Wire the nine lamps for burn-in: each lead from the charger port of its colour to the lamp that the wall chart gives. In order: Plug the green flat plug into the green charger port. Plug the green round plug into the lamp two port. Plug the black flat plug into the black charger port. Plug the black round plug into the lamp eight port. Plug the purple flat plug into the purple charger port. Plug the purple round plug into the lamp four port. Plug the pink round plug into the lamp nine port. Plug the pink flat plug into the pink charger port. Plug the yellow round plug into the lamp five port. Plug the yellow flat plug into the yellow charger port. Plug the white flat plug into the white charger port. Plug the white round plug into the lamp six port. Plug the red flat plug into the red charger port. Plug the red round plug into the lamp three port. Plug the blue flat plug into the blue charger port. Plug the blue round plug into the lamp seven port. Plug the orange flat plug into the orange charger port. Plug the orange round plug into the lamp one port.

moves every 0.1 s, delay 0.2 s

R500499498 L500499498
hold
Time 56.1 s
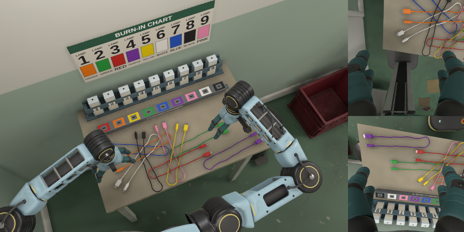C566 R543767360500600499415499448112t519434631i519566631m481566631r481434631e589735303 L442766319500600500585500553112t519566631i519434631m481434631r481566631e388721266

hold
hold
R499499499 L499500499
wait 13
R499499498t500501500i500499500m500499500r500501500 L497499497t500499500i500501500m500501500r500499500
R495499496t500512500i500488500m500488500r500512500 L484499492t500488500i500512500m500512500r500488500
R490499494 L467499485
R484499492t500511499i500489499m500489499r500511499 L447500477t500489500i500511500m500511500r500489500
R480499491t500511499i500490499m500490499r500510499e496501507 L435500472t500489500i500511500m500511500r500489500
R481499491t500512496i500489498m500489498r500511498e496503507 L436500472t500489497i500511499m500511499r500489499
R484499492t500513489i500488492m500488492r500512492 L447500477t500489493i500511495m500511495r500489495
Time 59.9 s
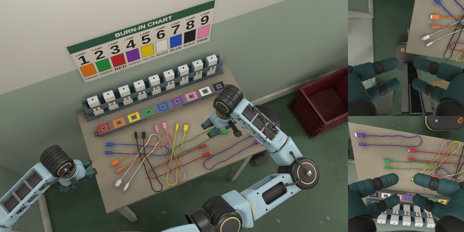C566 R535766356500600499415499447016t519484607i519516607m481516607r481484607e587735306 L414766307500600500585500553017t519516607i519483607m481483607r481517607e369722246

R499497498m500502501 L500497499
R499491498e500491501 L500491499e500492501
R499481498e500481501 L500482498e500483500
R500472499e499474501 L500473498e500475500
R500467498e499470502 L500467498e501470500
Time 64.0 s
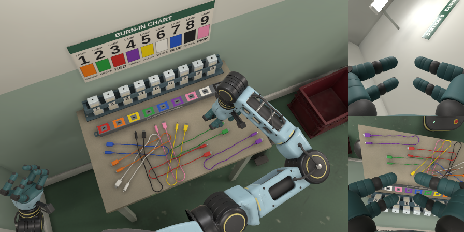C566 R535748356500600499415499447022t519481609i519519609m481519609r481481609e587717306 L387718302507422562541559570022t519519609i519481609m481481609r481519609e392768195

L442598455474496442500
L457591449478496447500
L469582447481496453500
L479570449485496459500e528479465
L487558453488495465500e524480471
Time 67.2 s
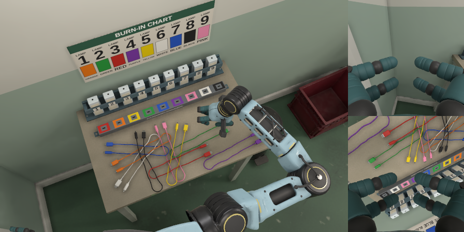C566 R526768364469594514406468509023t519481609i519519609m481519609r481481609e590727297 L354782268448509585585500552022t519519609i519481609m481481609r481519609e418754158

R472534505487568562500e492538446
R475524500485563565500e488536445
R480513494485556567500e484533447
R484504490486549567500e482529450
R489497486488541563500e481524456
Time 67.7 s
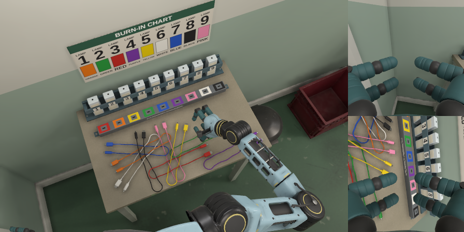C566 R514785369438561550495433574023t519481609i519519609m481519609r481481609e588743278 L354782268448509585585500552022t519519609i519481609m481481609r481519609e418754158

R493493485490533557500
R495491485493525548500
R498492488496518537500e488508480
R499494492498511525500e493504488
Re497502495
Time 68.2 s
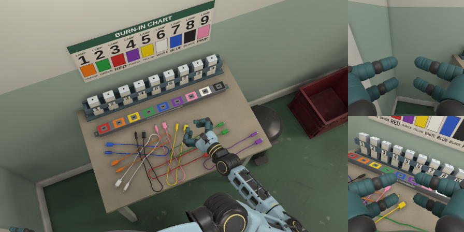C566 R509784365442519579577481561023t519481609i519519609m481519609r481481609e581753260 L354782268448508585585500552022t519519609i519481609m481481609r481519609e418754158

R499499498500502506500
R500499500
hold
hold
R500500500
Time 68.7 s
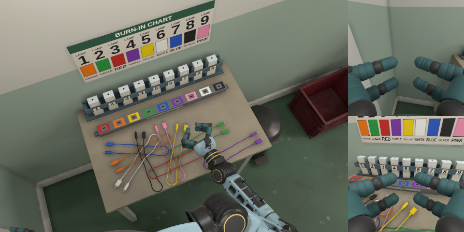C566 R509782364448508585585500553023t519481609i519519609m481519609r481481609e579754257 L354782268448508585585500552022t519519609i519481609m481481609r481519609e418754158

hold
R500501501
hold
R500501501
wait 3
R501502500 L500502500
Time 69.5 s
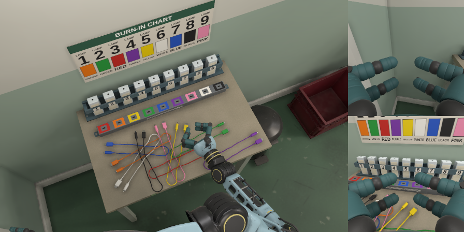C566 R509782364448508585585500553023t519481609i519519609m481519609r481481609e579754257 L354782268448508585585500552022t519519609i519481609m481481609r481519609e418754158

R501508500e502507501 L500508500e502509500
R500515500e501514501 L500515500e502517500
R500519500e500520500 L500519500e503522500
R500516500e500517499 L500515500e502518500
Re500510500 Le501510500
hold
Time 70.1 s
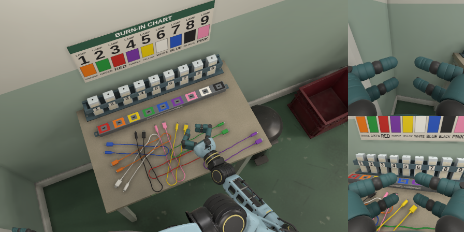C566 R509787364447508585585500553023t519481609i519519609m481519609r481481609e579758258 L354787268448508585585500552022t519519609i519481609m481481609r481519609e418758158

hold
hold
B502498498
B510490490
B520478479
R501503505499500500500 B529466468
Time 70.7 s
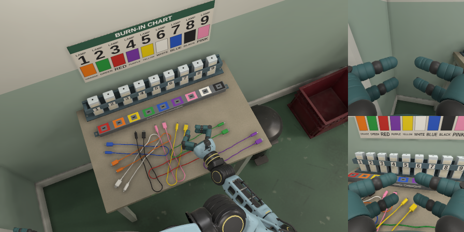C566 R509788364448508585585500553023t519481609i519519609m481519609r481481609e579760258 L354788268448508585585500552022t519519609i519481609m481481609r481519609e418761158

B534460462
B536458461
B533462465
B525471472
L498500495500500500500 B515483483
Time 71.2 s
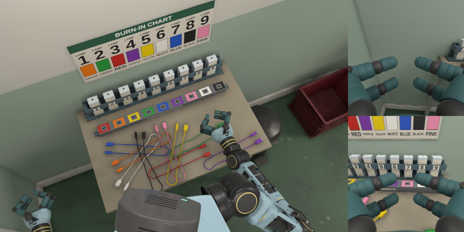C566 R532789383457509590590500543023t519481609i519519609m481519609r481481609e589760269 L367788305458509590591500542022t519519609i519481609m481481609r481519609e418761188

L498500494
hold
hold
hold
hold
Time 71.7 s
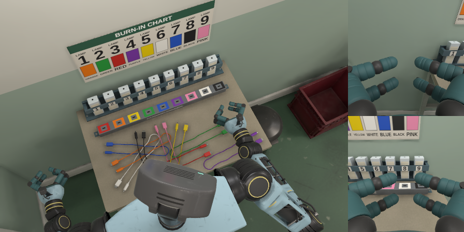C566 R544789390462509592593500538023t519481609i519519609m481519609r481481609e594760273 L375788321463509592593500538022t519519609i519481609m481481609r481519609e419760202

R502500503498499499500 L502498503497504498500
R501498502496498497500 L504497502493509496500
R502496503492496494500 L512497505487518493500
R503496507489494491500 L524500510481525491500
R507498513484492486500 L539504517476530491500
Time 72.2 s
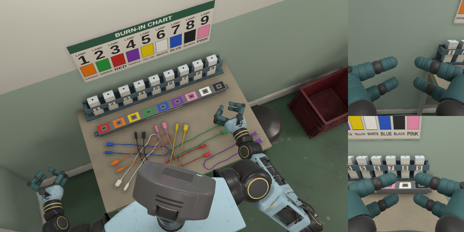C566 R544789390462511592592500539023t519481609i519519609m481519609r481481609e594761273 L375788322466512593594500534022t519519609i519481609m481481609r481519609e418759201

R511502519479490482500 L552507522474532492500e444472521
R516508524474487477500 L563510523474531494500e453487529
R519513525471485474500 L569512522475528497500e460498536
R520519519469483470500 L572514520478523499500
R519523510468480469500 L572515517481519501500
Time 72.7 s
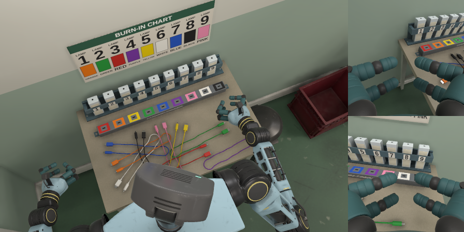C566 R546789395455538581586492551023t519481609i519519609m481519609r481481609e589768277 L391791328506542590600493497022t519519609i519481609m481481609r481519609e397748205

R515527497469476468500 L573516514485515502500
R511529486471471469500 L574516512488512503500
R506531476475467470500 L577515511491509503500
R504531470479463472500 L579515510493507503500
R502529468484459474500 L580515509496504503500
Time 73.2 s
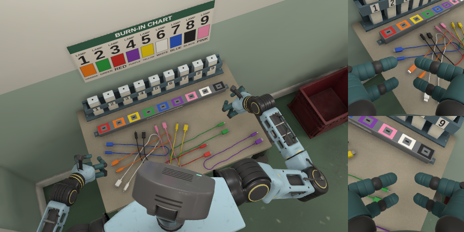C566 R552800398463583541560488579023t519481609i519519609m481519609r481481609e603755305 L421798335526564572596490474022t519519609i519481609m481481609r481519609e392758220

R501527469487456477500 L580515508497502503500
R499524472491454480500 L579515506499500503500
R499522476494453482500 L578516504500499503500
R498519481497456486500 L577516503502497503500e563521510
R497516486499462489500 L574517502503496503500
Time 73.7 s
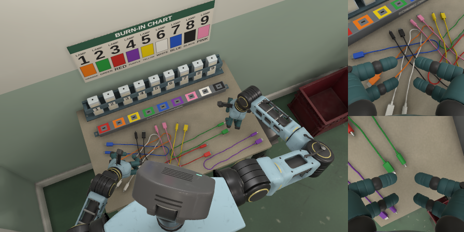C566 R553813386485599506504495600023t519481609i519519609m481519609r481481609e605744321 L453805339527571566595493470022t519519609i519481609m481481609r481519609e411777232

R497513490500473493500 L567517501503495503500
R498511493501484496500 L558517500503495503500
R499508495 L542515499503495502500
L527512499503496502500
L514508498
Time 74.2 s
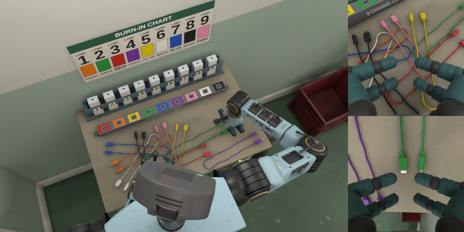C566 R553820380500600500456500590023t519481609i519519609m481519609r481481609e602746325 L482813340519570569597498475022t519519609i519481609m481481609r481519609e436783235

R499499499500500500500
R499499499
hold
hold
hold
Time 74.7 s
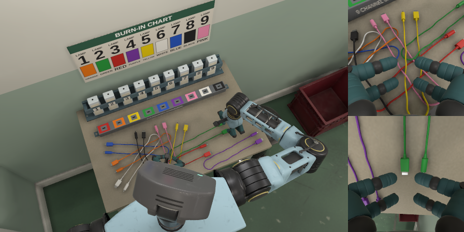C566 R553821380500600500454500589023t519481609i519519609m481519609r481481609e602746325 L489816340515569571598501479022t519519609i519481609m481481609r481519609e444783234

hold
R499499498
R499498498
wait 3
R495503497 L500503504t500495499i500505500m500505500r500495500
R490508494500501500500 L502507509t500495499
R485515491 L503513515t500495500i500505500m500505500
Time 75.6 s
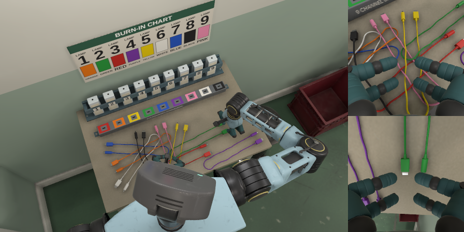C566 R553821379500600500454500589023t519481609i519519609m481519609r481481609e602746324 L489816340515569571598500478022t519519609i519481609m481481609r481519609e444783234

R482520490500501500500 L504518518t500495500i500505500m500505500r500495500
R483523491500501500500 L503522518t500495500i500505500m500505500r500495500e502504519
R486523492 L502523514t500495500i500505500m500505500r500495500
R491521494 L501521509t500495500i500505500m500505500r500495500
R494518496 L501518504t500495500i500505500m500505500r500495500
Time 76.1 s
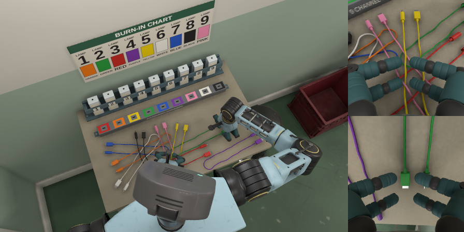C566 R548827377500600500455500589023t519481609i519519609m481519609r481481609e599752324 L490822346515569571598501479007t519511609i519488609m481488609r481512609e446784240

R497512498 L500514500t500496500i500505500m500505500r500495500
R499508499 L500510499t500499499i500502499m500502499r500498499
Lt500494495i500510492m500510493r500490493
Lt500488490i500517484m500517485r500483485
Lt500485486i500521477m500521478r500480478
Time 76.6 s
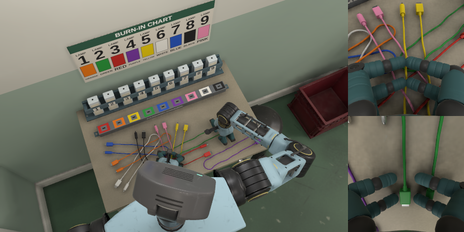C566 R545834376500600500455500589023t519481609i519519609m481519609r481481609e596756323 L490829349515569571598501478000t519506609i519493610m481494609r481507609e446785243

L500503498i500520479m500520479
Lm500520479r500481479
Lt500487488
Rt500505500i500495500m500495500r500505500 Lr500481480
L500503498
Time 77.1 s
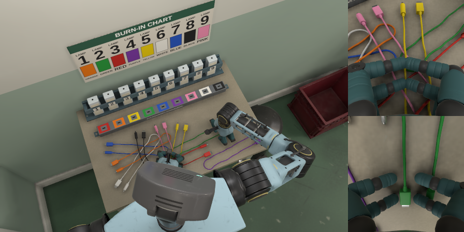C566 R545834376500600500455500589022t519481609i519519609m481519609r481481609e596756323 L490829349515569571598501478000t519504607i519495608m481494608r481505608e446785243

Rt500505500
Rt500504501i500496501m500495501
Rt500504500i500496500m500501500r500499500
Rt500505500i500495500m500501500
Rt500505500i500495500
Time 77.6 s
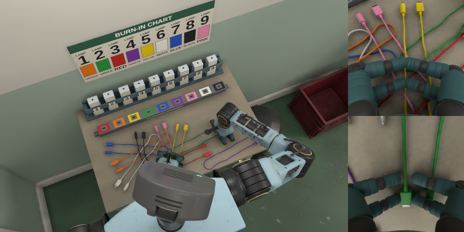C566 R545834376500600500455500589012t519487609i519514609m481515609r481484609e596756323 L490829349515569571598501478000t519504607i519495608m481494608r481505608e446785243

Rt500505500i500495500
Rt500504501i500496501
Rt500505501i500496501
Rt500505500i500495500
Rt500501499i500499499
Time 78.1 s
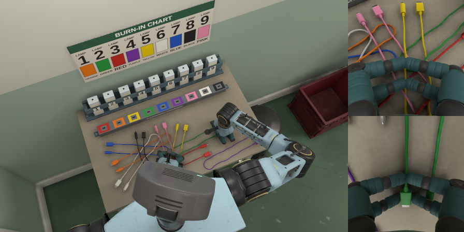C566 R545834376500600500455500589000t519493609i519508609m481516609r481484608e596756323 L490829349515569571598501478000t519504607i519495608m481494608r481505608e446785243

Rt500503497i500495496m500495498r500505498
Rt500505495i500491493m500491495r500508495
Rt500507495i500489493m500490494r500510494
R500497499
R500492499
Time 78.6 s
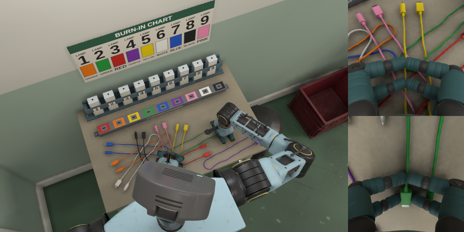C566 R545834376500600500455500589000t519495609i519508609m481514608r481485608e596756323 L490829349515569571598501478000t519504607i519495608m481494608r481505608e446785243

R500485499
R499480499i500490493
R500484499
R499490499
hold
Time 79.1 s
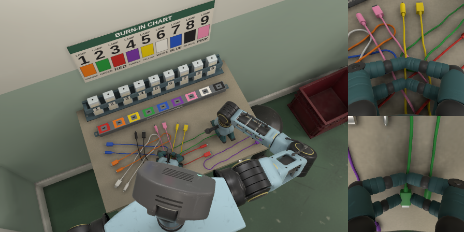C566 R545831376500600500455500589000t519495609i519507609m481513608r481486608e597755324 L490829349515569571598501478000t519504607i519495608m481494608r481505608e446785243

hold
hold
R500490499t500508494i500488491m500489493r500511493
R499479499500500501500t500512489i500482483m500483485r500517486
R499461498500500506500t500515485i500479477m500479480r500521481
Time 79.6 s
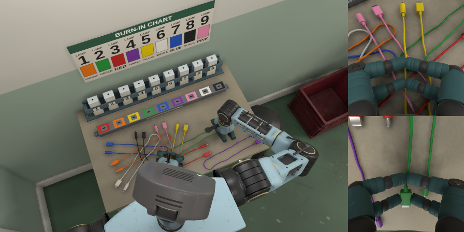C566 R545828375500600500455500589000t519495609i519507609m481513608r481486608e598754324 L490829349515569571598501478000t519504607i519495608m481494608r481505608e446785243

R497447496500500513500i500479477
R496441495500499518500i500479478e528445495
R493440494500498520500t500514486e525448490
R489440494500497522500e517476479
R487438493499496523500e509504471
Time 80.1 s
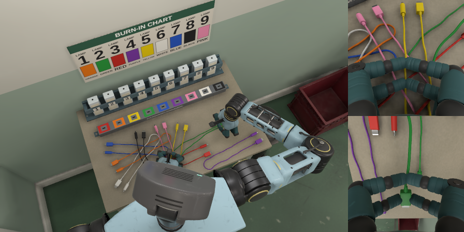C566 R545811375486599501456493589000t519496608i519506608m481513608r481486608e605742323 L490829349515569571598501478000t519504607i519495608m481494608r481505608e446785243

R487432492499496525500e503522467
R486427491498497526500
R484423490497498526500
R480421489495499525500
R478420489492500524500
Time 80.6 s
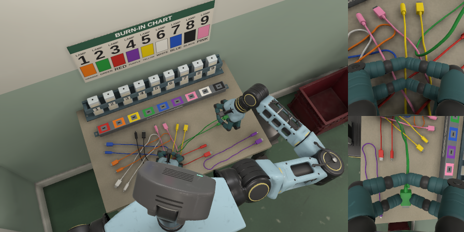C566 R538783372455589499456479588000t519496608i519506608m481513608r481487608e609741313 L490829349515569571598501478000t519504607i519495608m481494608r481505608e446785243

R476420489490502523500t500514487e498498512
R476420489488504521500
R475420489487505520500
R475420489485507519500
R476420490485509519500
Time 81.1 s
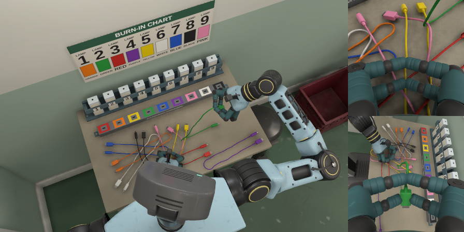C566 R529751368430570491466477591000t519496608i519506608m481513608r481486608e608743314 L490829349515569571598501478000t519504607i519495608m481494608r481505608e446785243

R478421490484510518500
R481423491485511517500e502478512
R485429492487510515500
R488437494489509513500
R492447495492507510500
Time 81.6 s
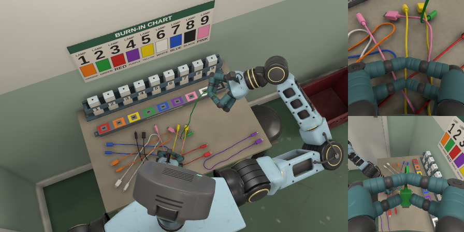C566 R520719364414550490483491598000t519496608i519506608m481513608r481486608e608735322 L490829349515569571598501478000t519504607i519495608m481494608r481505608e446785243

R495456497493506508500
R497467498495505506500
R498477498497503505500
R499487499
hold
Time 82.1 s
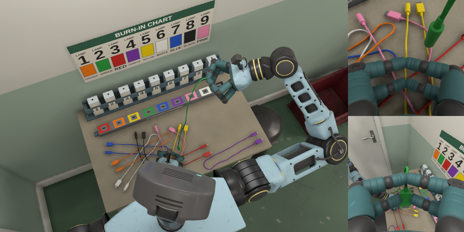C566 R517700363408540493492500600000t519496608i519506608m481513608r481487608e608727325 L490829349515569571598501478000t519504607i519495608m481494608r481505608e446785243

R500497499
hold
hold
hold
hold
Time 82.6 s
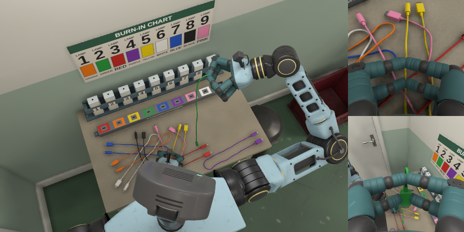C566 R517697363408537493493500600000t519496608i519506608m481513608r481487608e608726325 L490829349515569571598501478000t519504607i519495608m481494608r481505608e446785243

hold
hold
hold
hold
hold
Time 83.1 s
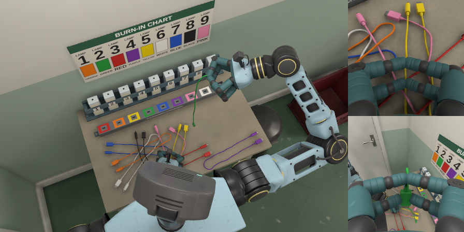C566 R517697363407537493493500600000t519496608i519506608m481513608r481487607e608726325 L490829349515569571598501478000t519504607i519495608m481494608r481505608e446785243

hold
hold
hold
hold
hold
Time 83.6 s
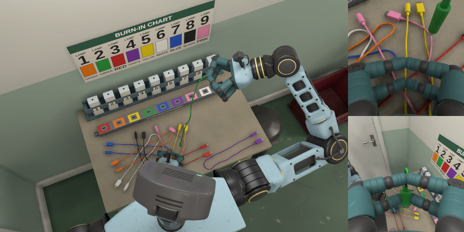C566 R517697363407537493493500600000t519496608i519506608m481513608r481487608e608726325 L490829349515569571598501478000t519504607i519495608m481494608r481505608e446785243

hold
hold
hold
hold
hold
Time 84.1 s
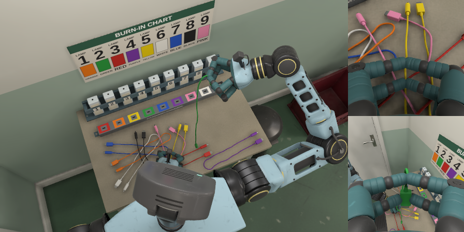C566 R517697363407537493493500600000t519496608i519506608m481513608r481487608e608726325 L490829349515569571598501478000t519504607i519495608m481494608r481505608e446785243

hold
hold
hold
hold
hold
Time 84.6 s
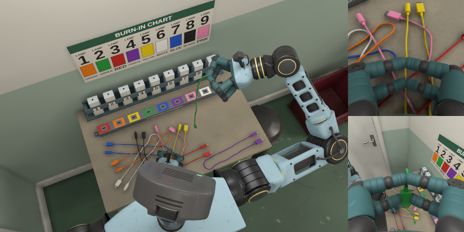C566 R517697363407537493493500600000t519496608i519506608m481513608r481487608e608726325 L490829349515569571598501478000t519504607i519495608m481494608r481505608e446785243

hold
hold
hold
hold
hold
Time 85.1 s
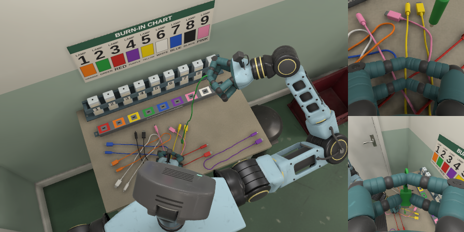C566 R517697363407537493493500600000t519496608i519506608m481513608r481487608e608726325 L490829349515569571598501478000t519504607i519495608m481494608r481505608e446785243

hold
hold
hold
hold
hold
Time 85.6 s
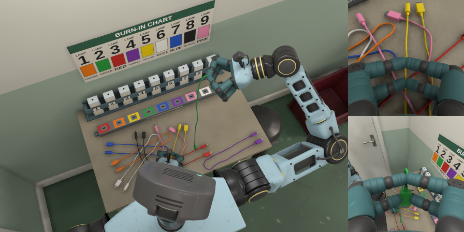C566 R517697363407537493493500600000t519496608i519506608m481513608r481487608e608726325 L490829349515569571598501478000t519504607i519495608m481494608r481505608e446785243

hold
hold
hold
hold
hold
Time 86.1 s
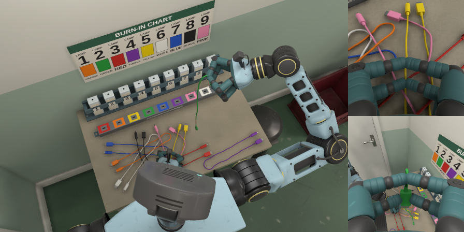C566 R517697363407537493493500600000t519496608i519506608m481513608r481487608e608726325 L490829349515569571598501478000t519504607i519495608m481494608r481505608e446785243

hold
hold
hold
hold
hold
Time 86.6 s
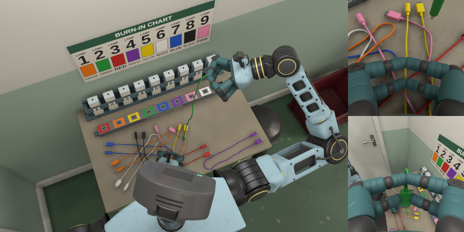C566 R517697363407537493493500600000t519496608i519506608m481513608r481487608e608726325 L490829349515569571598501478000t519504607i519495608m481494608r481505608e446785243

hold
hold
hold
hold
hold
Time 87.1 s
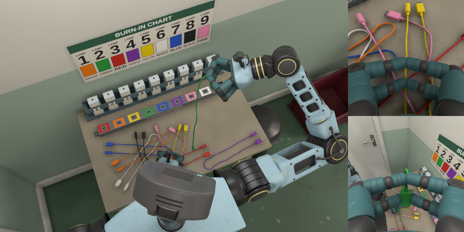C566 R517697363407537493493500600000t519496608i519506608m481513608r481487608e608726325 L490829349515569571598501478000t519504607i519495608m481494608r481505608e446785243

hold
hold
hold
hold
hold
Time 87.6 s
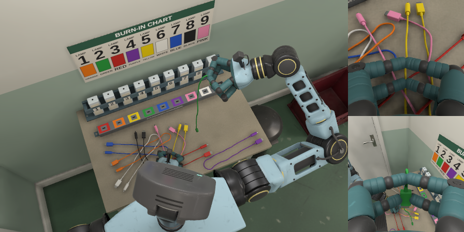C566 R517697363407537493493500600000t519496608i519506608m481513608r481487608e608726325 L490829349515569571598501478000t519504607i519495608m481494608r481505608e446785243

hold
hold
hold
hold
hold
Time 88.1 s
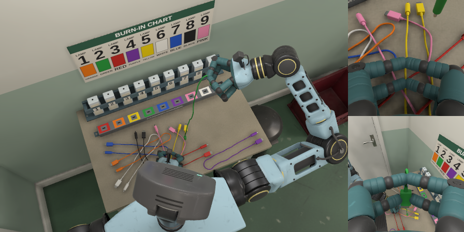C566 R517697363407537493493500600000t519496608i519506608m481513608r481487607e608726325 L490829349515569571598501478000t519504607i519495608m481494608r481505608e446785243

hold
hold
Re502496497
R501500500 L500502498
R512500508500502500500 L498494499502498500500t500492492i500514485m500515485r500486486
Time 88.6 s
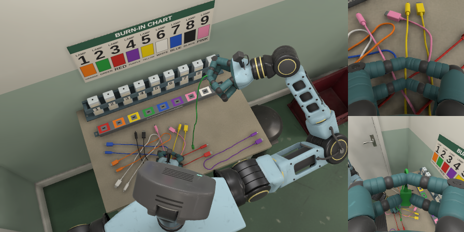C566 R517697363407537493493500600000t519496608i519506608m481513608r481487608e608726325 L490829349515569571598501478000t519504607i519495608m481494608r481505608e446785243

R525500517500503500500 L494484500503497500500t500504499i500501496m500501496r500500496
R531501521500507500500 L479473497507494499500t500514502i500488501m500489501r500512501
R529501518500510499500 L461465492510491499500t500514502i500486502m500486501r500514501e486495472
R525503514500513499500 L443464486513488499500e477492462
R522504511500516499500 L431466482514487500500m500494501e473489457
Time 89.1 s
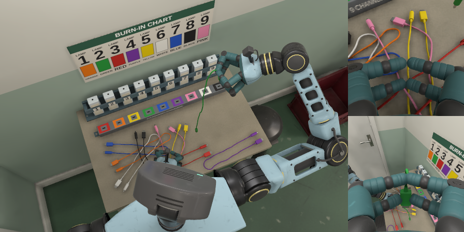C566 R525698369407537498498501600000t519496608i519506608m481513608r481487608e609727324 L487824349513566574598501482006t519512608i519490607m481490607r481510607e446785241

R521507510500517500500 L424470480515486500500e472485455
R521509511500517500500 L421474480515487501500
R522513512500516500500e499522485 L420476480514487501500
R523515514500515499500 L419477480514487501500
R528519518500512499500 L419479480514487502500
